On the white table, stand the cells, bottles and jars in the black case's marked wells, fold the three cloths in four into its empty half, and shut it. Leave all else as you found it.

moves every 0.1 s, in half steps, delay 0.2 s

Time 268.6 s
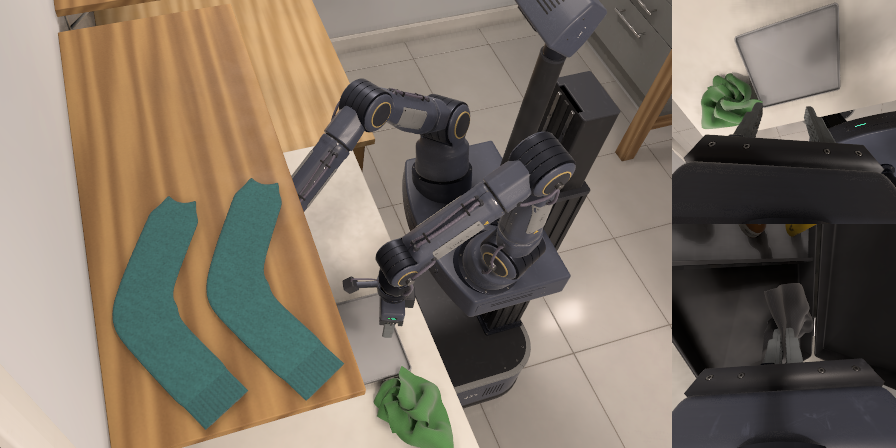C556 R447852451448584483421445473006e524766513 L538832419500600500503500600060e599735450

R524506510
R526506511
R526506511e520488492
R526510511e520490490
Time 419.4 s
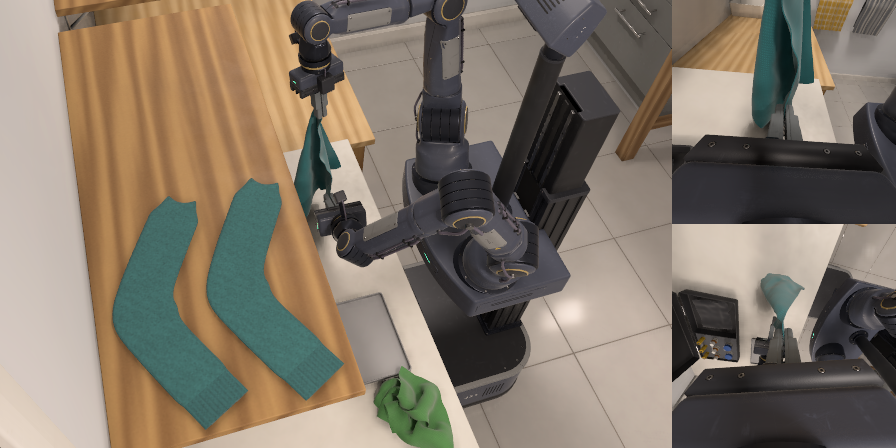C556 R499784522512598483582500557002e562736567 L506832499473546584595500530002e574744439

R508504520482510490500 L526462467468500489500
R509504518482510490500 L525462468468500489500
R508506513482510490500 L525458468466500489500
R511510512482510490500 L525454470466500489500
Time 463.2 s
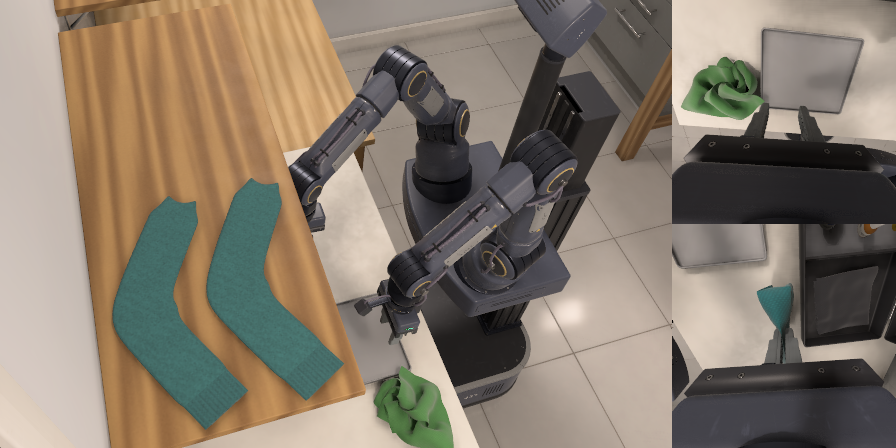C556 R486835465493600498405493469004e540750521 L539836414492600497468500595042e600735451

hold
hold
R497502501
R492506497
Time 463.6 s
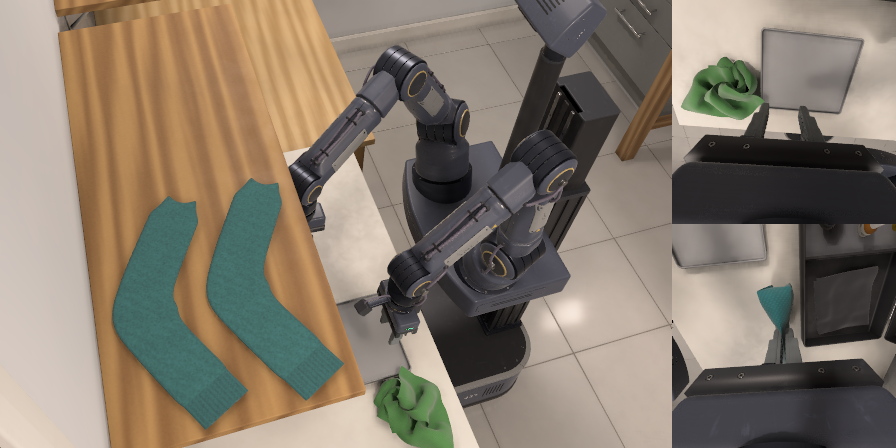C556 R486835465493600498405493469004e540750521 L539836414492600497468500595042e600735451

R487510496
R483512494
R479516493
R475518492
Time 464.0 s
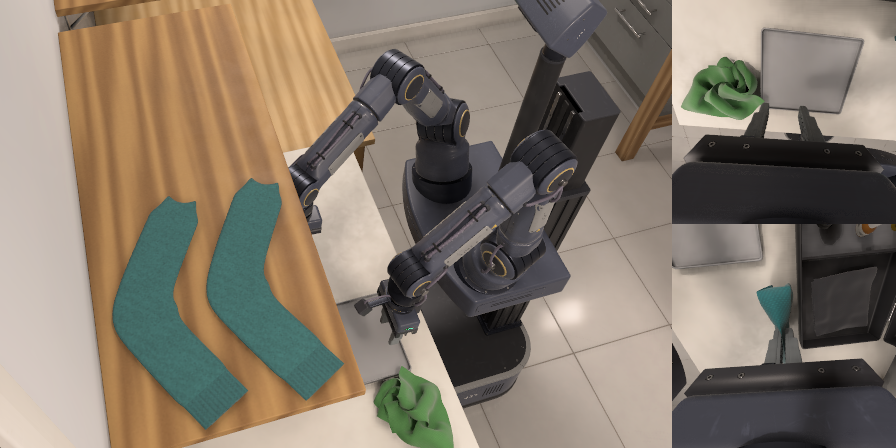C556 R483837464493600498405493469004e538752519 L539836414492600497468500595042e600735451

R473520491
R473520491
R473518491
R473518493
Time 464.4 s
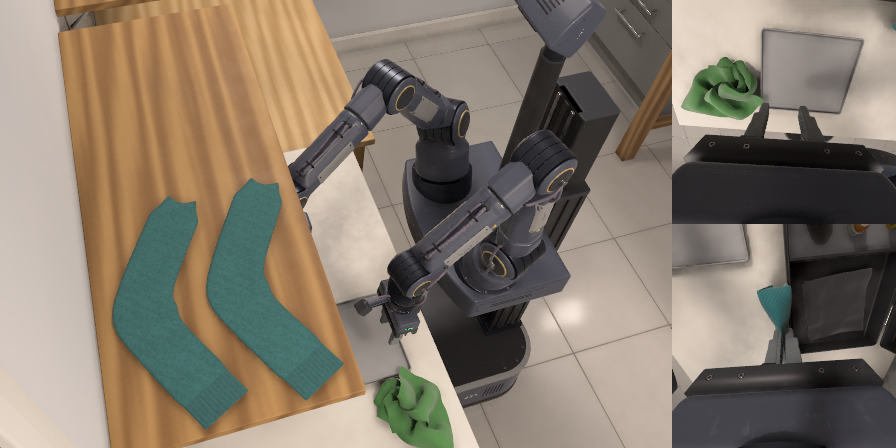C556 R478842461494600498405493469004e533757515 L539836414492600497468500595042e600735451

R473518493
R473516493
R473516491
R473516493
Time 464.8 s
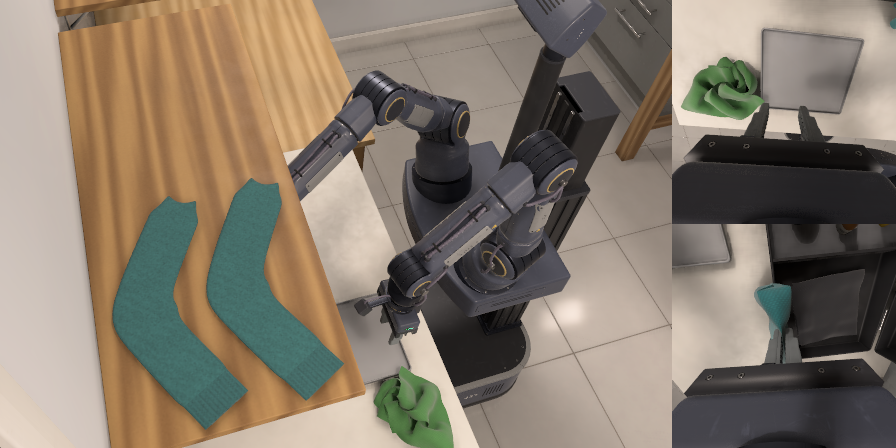C556 R471846459494600498405493469004e529763512 L539836414492600497468500595042e600735451

R471514492499500504500
R470512490
R469510492499500504500
R469512492498498506500
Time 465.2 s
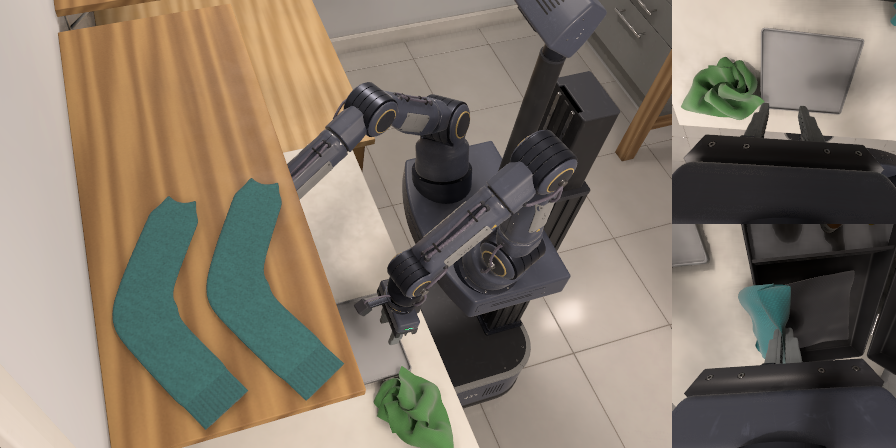C556 R465850457492600498405492469004e525768510 L539836414492600497468500595042e600735451

R469512492498498506500
R469512492498500506500
R469514492
R470514490
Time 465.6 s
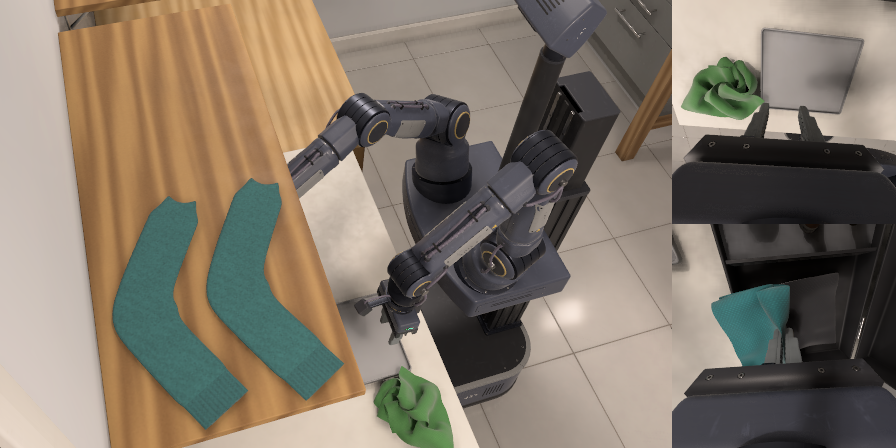C556 R458853455489599497406488469004e521774508 L539836414492600497468500595042e600735451

R471516492
R473516493
R475516494
R475516492
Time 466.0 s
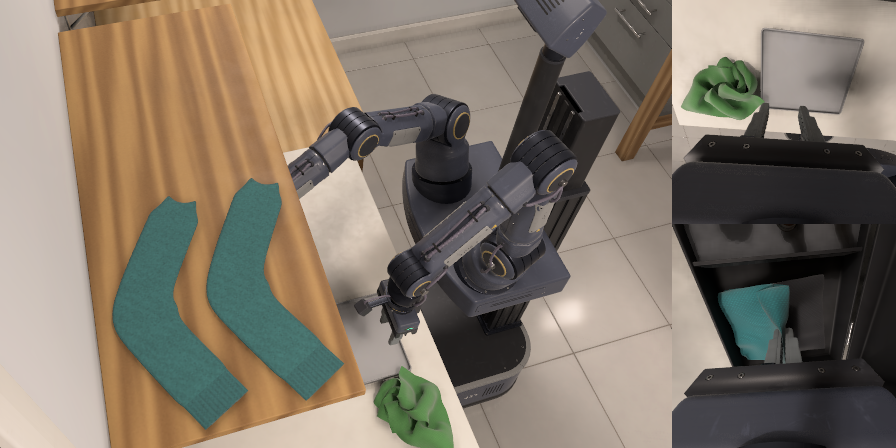C556 R451856453488599497406488469004e517784505 L539836414492600497468500595042e600735451

R479516495
R482512496
R488508498
R494506500
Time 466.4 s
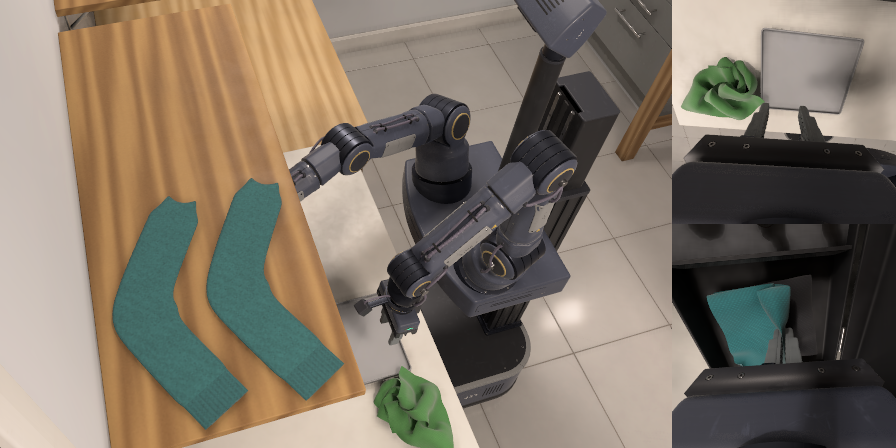C556 R446860451488599497406488469004e513794503 L539836414492600497468500595042e600735451

R498502499
hold
hold
hold
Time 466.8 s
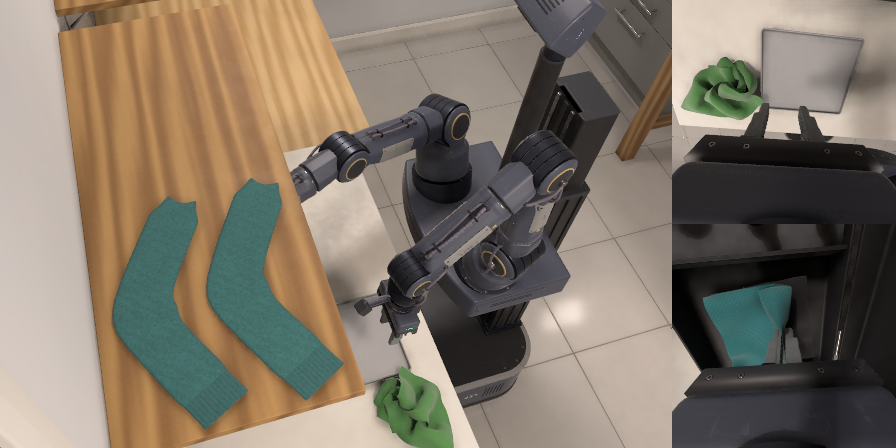C556 R445861450488599496406488469004e512797503 L539836414492600497468500595042e600735451

hold
R501498503500500500512
R501496503500500500524
hold
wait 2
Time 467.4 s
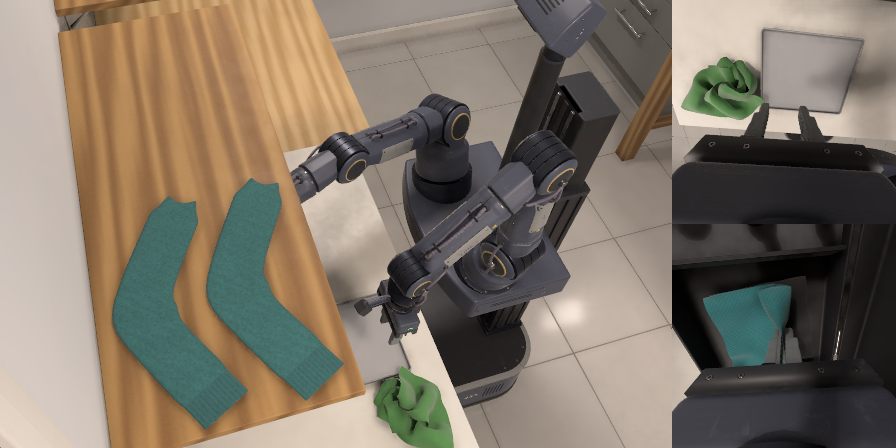C556 R445860450488599497406488469004e512798503 L539836414492600497468500595042e600735451

hold
hold
hold
R503496503
hold
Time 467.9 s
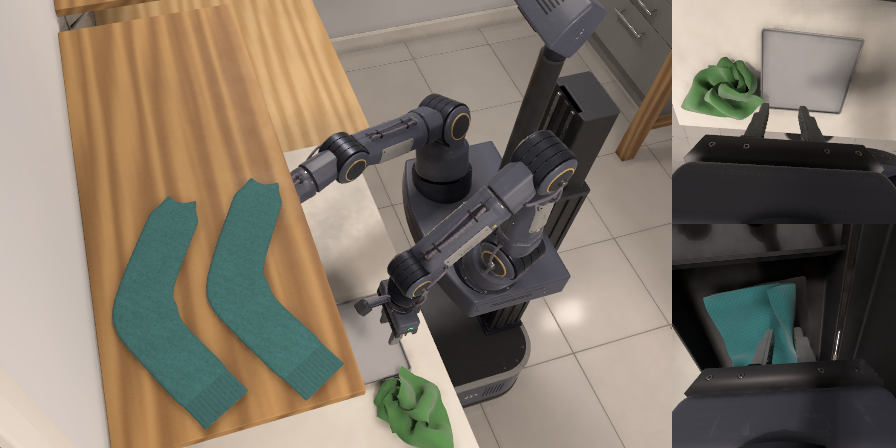C556 R445860450488599497406488469028e512798503 L539836414492600497468500595042e600735451

R503498503
hold
hold
R500498500497500501500
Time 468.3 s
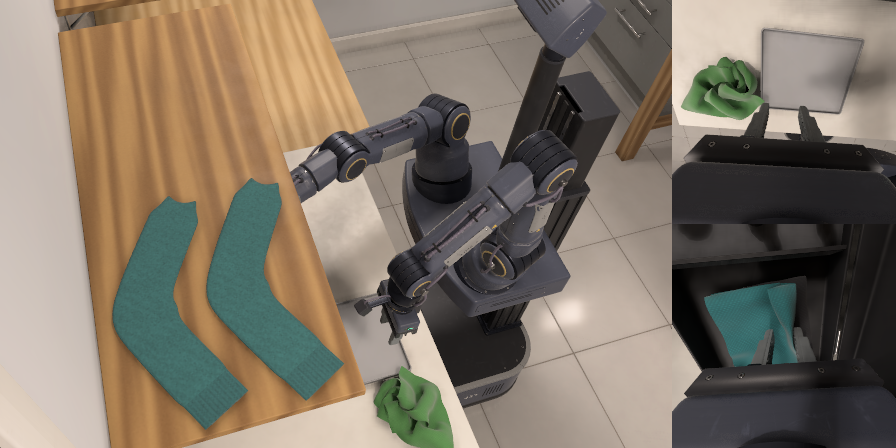C556 R445860451488599497406488469028e513797503 L539836414492600497468500595042e600735451

R501498498495500503500
R499496496494500504500
R498496493492498506500
R494498492489498509500
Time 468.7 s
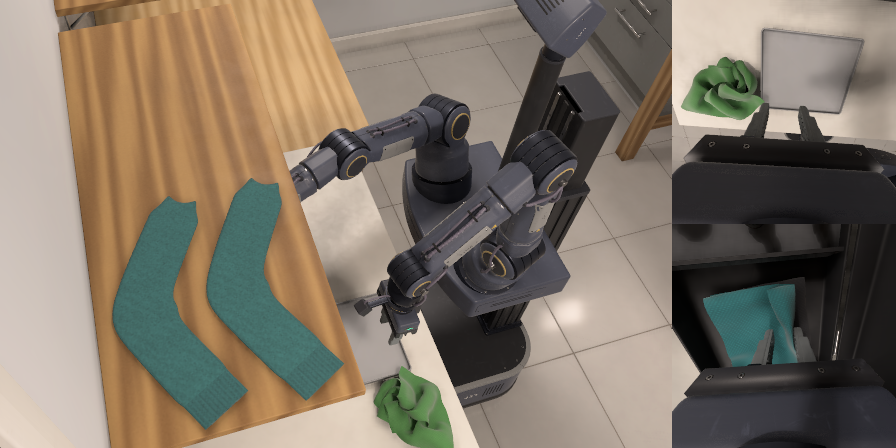C556 R445860450487599494406485469028e513794504 L539836414492600497468500595042e600735451

R493496489488498511500
R491494484488498511500
R487494481487498513500
R483490482487498513500
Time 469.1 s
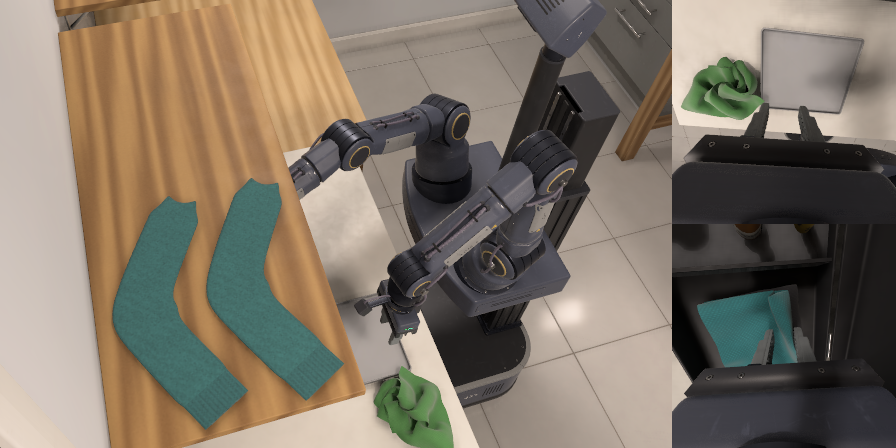C556 R443860447480597486408476469028e514789505 L539836414492600497468500595042e600735451

R482484484489498513500
R483476488492500512500
R487468494494500511500
R495462503
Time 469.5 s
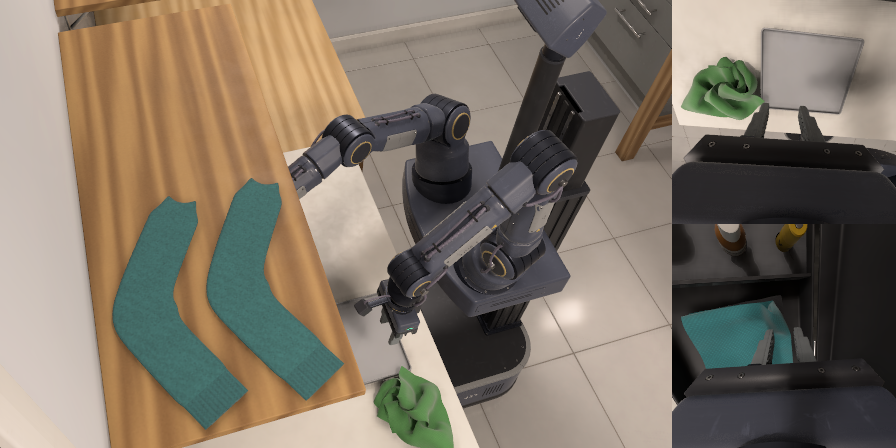C556 R439857443471593478411466470028e515786506 L539836414492600497468500595042e600735451

R505460510501500498500
R512458515
R514458515501500496500
R517460518502500494500
